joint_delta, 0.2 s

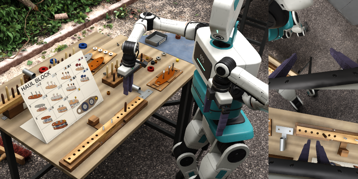R joints 87 41 -87 105 -92 92 -69, 446 -167 130, 0 0 -100, 73 69 0, 22. L joints 30 111 14 139 -43 102 -129, 204 312 322, 0 0 -100, 0 100 0, 128. Torso joints 370. Base. Camera 783 1318 1319, -19 -77 -61, -98 21 5

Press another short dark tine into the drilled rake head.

R501611511569512510461500 B500500500
